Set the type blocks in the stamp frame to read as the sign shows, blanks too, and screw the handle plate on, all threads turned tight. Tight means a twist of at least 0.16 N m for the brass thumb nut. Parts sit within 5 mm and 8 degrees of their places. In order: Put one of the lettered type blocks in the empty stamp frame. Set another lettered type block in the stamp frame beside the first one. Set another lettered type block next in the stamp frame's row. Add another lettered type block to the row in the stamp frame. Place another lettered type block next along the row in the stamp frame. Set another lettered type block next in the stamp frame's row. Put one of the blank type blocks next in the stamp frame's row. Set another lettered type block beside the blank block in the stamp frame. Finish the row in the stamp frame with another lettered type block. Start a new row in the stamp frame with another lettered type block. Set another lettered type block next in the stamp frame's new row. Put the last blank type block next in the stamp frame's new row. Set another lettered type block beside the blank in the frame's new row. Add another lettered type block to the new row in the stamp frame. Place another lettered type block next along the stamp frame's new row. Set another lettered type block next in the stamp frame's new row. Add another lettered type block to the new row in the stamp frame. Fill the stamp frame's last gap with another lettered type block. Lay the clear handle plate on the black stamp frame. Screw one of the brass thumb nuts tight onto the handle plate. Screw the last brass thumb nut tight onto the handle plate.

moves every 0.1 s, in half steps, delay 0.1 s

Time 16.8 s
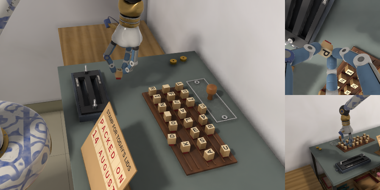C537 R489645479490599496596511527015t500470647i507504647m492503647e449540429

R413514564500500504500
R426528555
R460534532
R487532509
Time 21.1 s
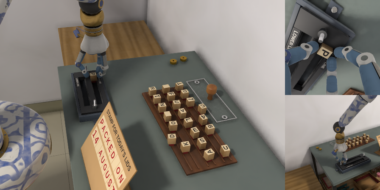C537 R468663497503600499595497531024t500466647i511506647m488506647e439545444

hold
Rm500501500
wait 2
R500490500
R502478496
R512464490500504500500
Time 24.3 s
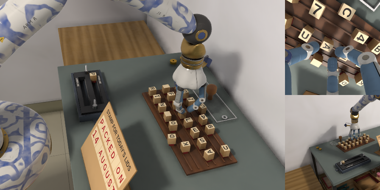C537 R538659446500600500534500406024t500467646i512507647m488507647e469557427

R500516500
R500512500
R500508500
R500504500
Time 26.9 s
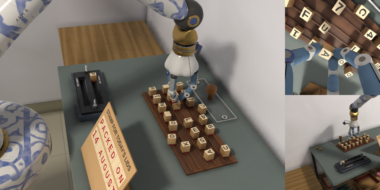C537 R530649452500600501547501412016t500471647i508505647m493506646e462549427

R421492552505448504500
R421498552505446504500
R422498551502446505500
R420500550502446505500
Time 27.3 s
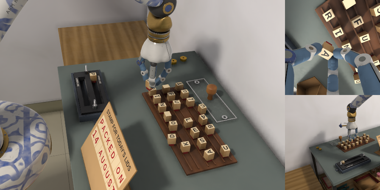C537 R513647463497600504578505437015t500472647i507505647m492506647e454542427

R422500551504448506500
R422500551502448505500
R421498552502446505500
R421500552502446505500
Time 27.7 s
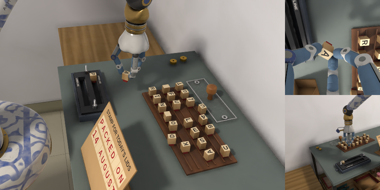C537 R495647475492600502596508474015t500471647i507505647m492506647e448539429

R423504552501448507500
R423512552499448506500
R433528545500462504500
R443544534501476503500
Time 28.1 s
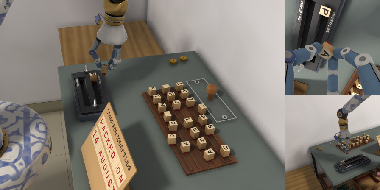C537 R480647485488599499599512510015t500471647i507505647m492506647e445540433

R468542520501488503500
R490530506
R500516500
hold
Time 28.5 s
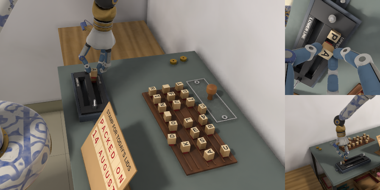C537 R470656492487599497596514526015t500471647i507505647m492506647e445544438

hold
hold
R500502500500498500500
R499506502498494499500
R500508504496490498500
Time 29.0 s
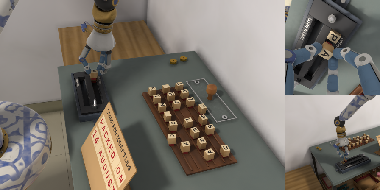C537 R470657491486599497595514527015t500471647i507505647m492506647e445545439

R500510504496490498500
R498510504498492499500
R498508504
R499506502
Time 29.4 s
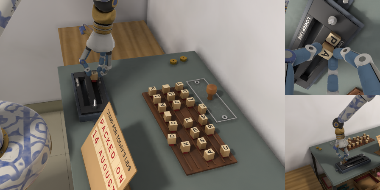C537 R470659492488599494593514533015t500471647i507505647m492506647e445547441

R502504501
R503504499
hold
R500502500502500496500
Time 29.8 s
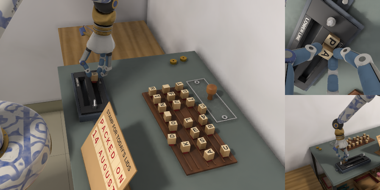C537 R470660493488599494593514533015t500471647i507505647m492506647e446548442

R497504501502500492500
R497506501503500490500
R495506502504500487500
R495506502504500487500
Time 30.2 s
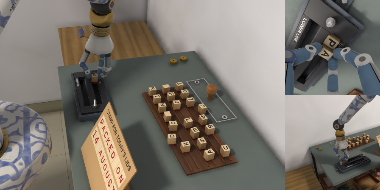C537 R470662493492600495594509533015t500471647i507505647m492506647e444547442

R496506500503500488500
R497504501502500492500
hold
hold
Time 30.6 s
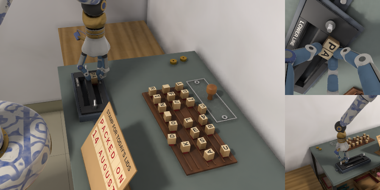C537 R469663493501600498594500533015t500471647i507505647m492506647e440545442

hold
Rt500496499i503501500m497501500
Rt500497499
Rt500497499i503502500
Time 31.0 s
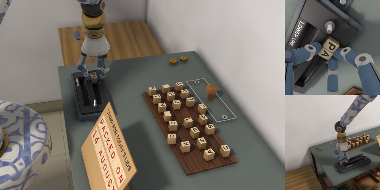C537 R469663493501600497594500533016t500471647i508505647m492506646e439545443

Rt500495500m498502500
Rm499501500
Rt500497500i501500500
Rt500500501
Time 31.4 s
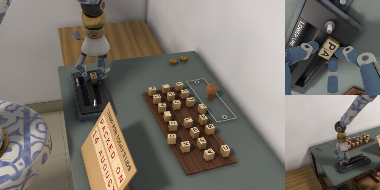C537 R469663493501600497594500533024t500465646i510507647m489507646e439545443

Rt500501500
Ri501500500
Rt500501500
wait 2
R501488498
R504474497
R521460488500506500500
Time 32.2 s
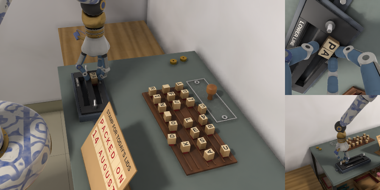C537 R469662493501600497594500533025t500466647i512507647m489507646e439544442

R544452479500516500500
R572460466500534500500
R595476457500548500500
R603488453500556500500
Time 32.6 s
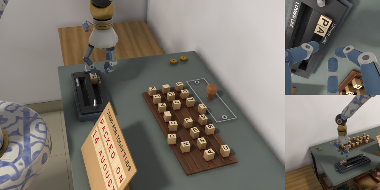C537 R478653489501600498598499520025t500466647i512507647m489507646e441541437

R604496451500558500500
R602500452500556500500
R602500452501556498500
R604500451501556498500
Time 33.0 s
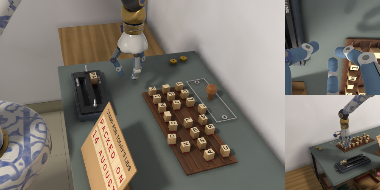C537 R501651478499600498597500477025t500466647i512507647m489507646e450544435

R606500452501556498500
R604500451501556498500
R603500453501558498500
R604500451501558498500
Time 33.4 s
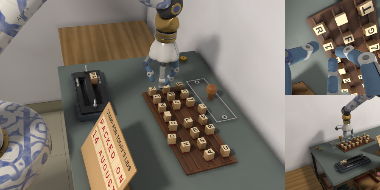C537 R524651467499600498579500438025t500466647i512507647m489507646e461552433

R604502451501554498500
R599510453501546498500
R586520460501536498500
R557526475501520498500
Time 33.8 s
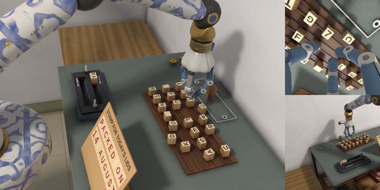C537 R547652456499600499547500412025t500466647i512507647m489507646e474567429

R525528490
R506518496
R502506501
R499500502501500498500
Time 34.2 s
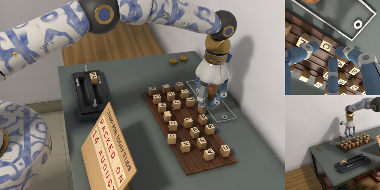C537 R554658452499600500539500408025t500466647i512507647m489507646e480577427

R499498502
R500498500
R500502500
R500510500
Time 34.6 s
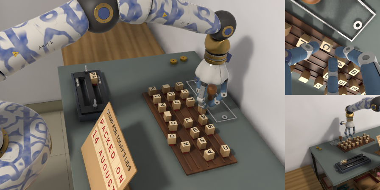C537 R555658452500600500539500408025t500466647i512507647m489507646e479576427

R500518500
R500518500
R498516499
R497512501
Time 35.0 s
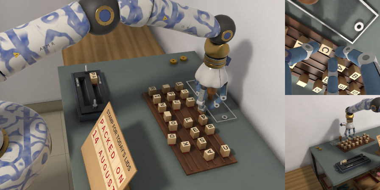C537 R555660452500600500539500408025t500466647i512507647m489507646e480578427

R499508502
R500504500
hold
hold
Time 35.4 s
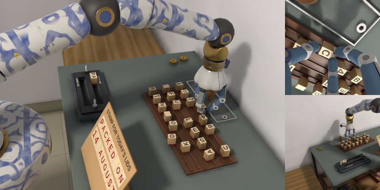C537 R554663452500600500539500408025t500466647i512507647m489507646e480578427

R500500500
Rt500506500i498498500m502498500
hold
Ri497498500m502498500
Rm502499500
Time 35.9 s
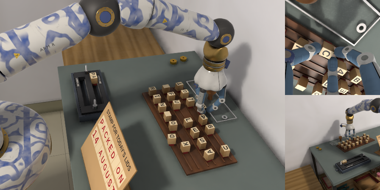C537 R554663452500600500539500408020t500470647i511506647m490506647e480578427

Rt500503499i497499500m502498500
Rt500504498
Rt500505498i498498500m502497500
Rt500505498i498497500m502497499
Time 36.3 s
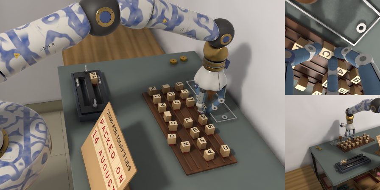C537 R554663452500600500539500408017t500471647i509506648m491506647e480578427

Ri498496499m503496498
Ri497494498
hold
hold
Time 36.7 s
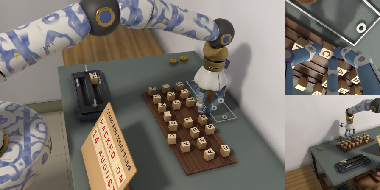C537 R554663452500600500539500408016t500471646i509506648m492505647e480578427

R500488500
R500476500
R497456501
R487442505500498500500
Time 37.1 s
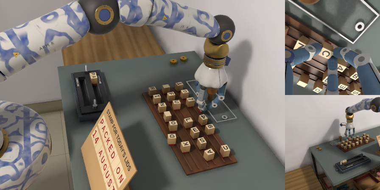C537 R554660452500600500539500408016t500471646i508505648m492505647e480577427

R455440518500484500500
R422450531502470501500
R405466538503458504500
R403482539503450504500
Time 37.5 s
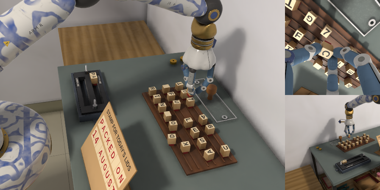C537 R542648458500600501553501415016t500471646i508505648m492505647e472562429

R403494539505446504500
R403498539505446504500
R404500537502448505500
R403500539502448505500
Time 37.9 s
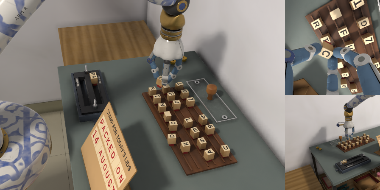C537 R521646466497600503582505444016t500471646i508505648m492505647e460549429

R403498539502448505500
R403498539501448507500
R402500541501448507500
R402500541501448507500
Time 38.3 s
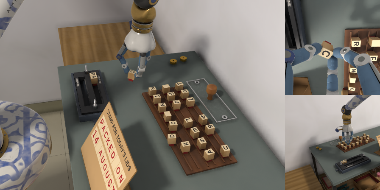C537 R499647475492600502598508480016t500471646i508505648m492505647e452542429

R402502541501448507500
R405510538501450507500
R416528535500462504500
R433542527499476502500
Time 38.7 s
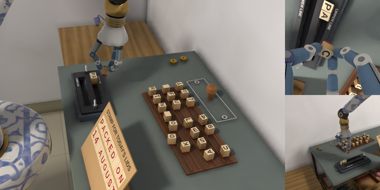C537 R480648483488599499598512515016t500471646i508505648m492505647e445539432

R462542515
R488534505501498503500
R500518500
hold
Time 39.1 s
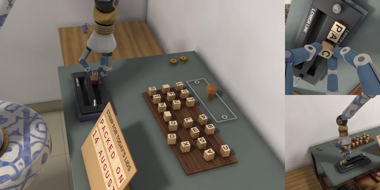C537 R471656487487599497596513526016t500471646i508505648m492505647e445542436

hold
hold
R500500500501500498500
R500504500500498496500
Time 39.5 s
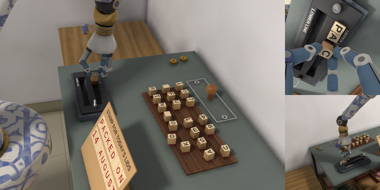C537 R471657487487599497596514525016t500471646i508505648m492505647e445543436

R500510500502496492500
R499512502504496491500
R499508502504498493500
R499508502
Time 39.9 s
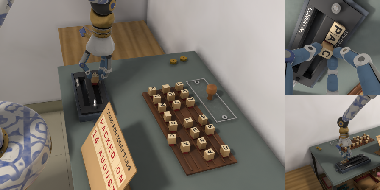C537 R471659488492600499596508528016t500471646i508505648m492505647e444542437

R499506502
R502504501
R502502501
R502502501
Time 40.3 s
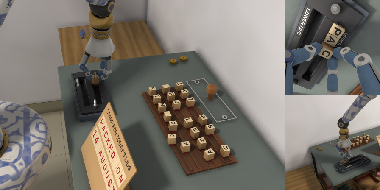C537 R471660488493600499596507528016t500471646i508505648m492505647e443543438

R500504500502500496500
R498504499502500492500
R496504500503500490500
R495508502502500487500
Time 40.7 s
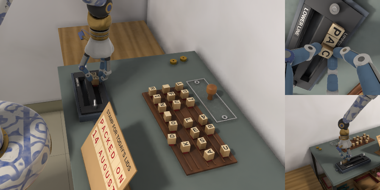C537 R471661488497600500596503528016t500471646i508505648m492505647e442542438

R496508500503500486500
R496506500504500487500
R497502501
hold
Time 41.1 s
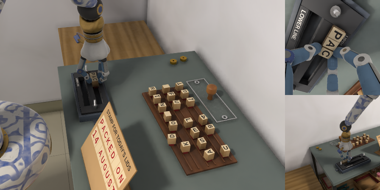C537 R470663488506600503596494528016t500471646i508505648m492505647e438541439

hold
Rt500498500i502501500m497501500
Rt500496500
Rt500495500i503501500
Ri502501500m497502500
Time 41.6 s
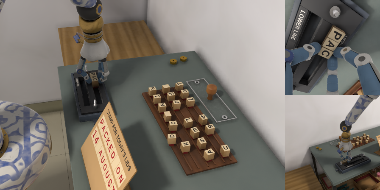C537 R470663488506600503596493528019t500469647i509505648m491505647e437541439

Rt500499500
Rt500501500i501501499m499501500
Rt500501500
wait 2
R498488499
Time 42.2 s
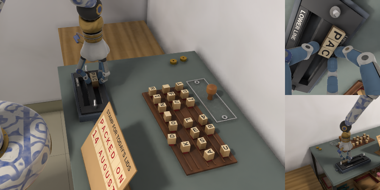C537 R470663488506600503596494528024t500466647i511506647m488507647e437541439

R502476496
R515462483
R532452467
R555460442
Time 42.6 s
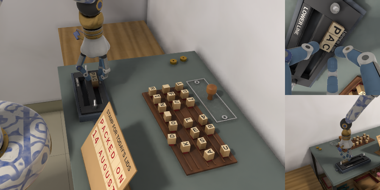C537 R471658487506600503596493528024t500466647i512506647m488507647e436538436

R575476423499502502500
R585490413498502504500
R589496410
R589498410499502502500
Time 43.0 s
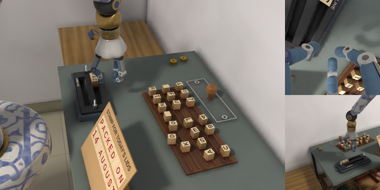C537 R486652471505600502596495527024t500466647i512506647m488507647e442534426

R586500411
R583500412497502501500
R586500411497502501500
R586500411499502502500
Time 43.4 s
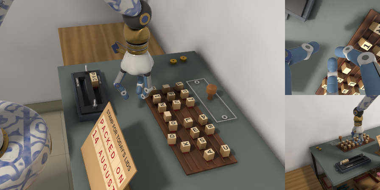C537 R503652453503600502596496526024t500466647i512506647m488507647e451535417

R586500411499502502500
R586500411499502502500
R585502413499502502500
R580510419
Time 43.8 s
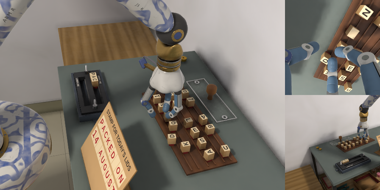C537 R524652431501600501597499525024t500466647i512506647m488507647e462540409

R567518431
R544526457498500499500
R518528482
R504518497
